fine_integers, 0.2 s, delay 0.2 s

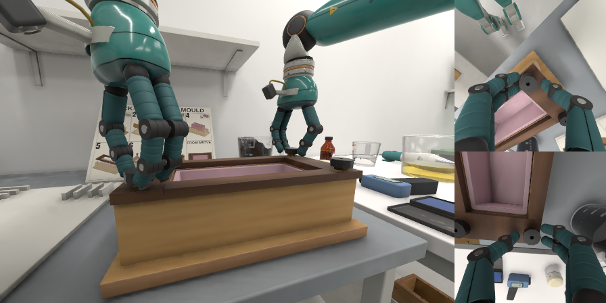R 557 -98 130, 1 1 -100, 86 51 1, 34, tips 0 -26 145, 12 25 146, -12 26 147. L 348 128 131, -1 0 -100, 40 92 0, 34, tips 0 26 146, 12 -25 147, -12 -25 146. Base. Head 7 9. Camera 196 11 173, 98 11 -15, 12 -99 0
55696,-9788,13029,15591,27219,199,3394,0,-2582,14517,1151,2482,14636,-1152,2563,14679,34821,12821,13101,-6344,-30708,36,3390,0,2603,14555,1152,-2493,14667,-1152,-2501,14634,0,0,0,1162,1501

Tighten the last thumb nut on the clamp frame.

55658,-9779,13091,15562,27213,176,2591,0,-2182,14517,1152,2082,14636,-1152,2063,14679,34817,12817,13103,-6339,-30709,34,2502,0,2103,14555,1151,-1993,14667,-1152,-2101,14634,-14,3,1,1137,1501
